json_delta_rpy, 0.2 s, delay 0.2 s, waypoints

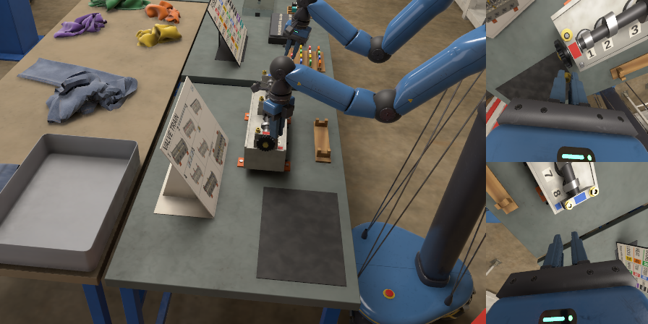R 575 -347 249, 17 -5 -99, 95 -25 17, 19. L 612 127 204, 0 1 -100, -65 -76 -1, 12. Base. Camera 644 1344 1057, 4 -78 -63, -100 -9 4

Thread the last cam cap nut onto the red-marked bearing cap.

{"right": {"position": {"x": 0.5, "y": -0.2, "z": -0.1}, "rotation": {"roll": 0.1, "pitch": 0.6, "yaw": 0.0}, "grip": 0.20}, "left": {"position": {"x": 1.4, "y": -28.8, "z": -2.4}, "rotation": {"roll": -0.7, "pitch": -0.1, "yaw": 15.0}, "grip": 0.08}, "base": {"forward": 0.0, "left": -0.2, "turn_left": 0.0}}
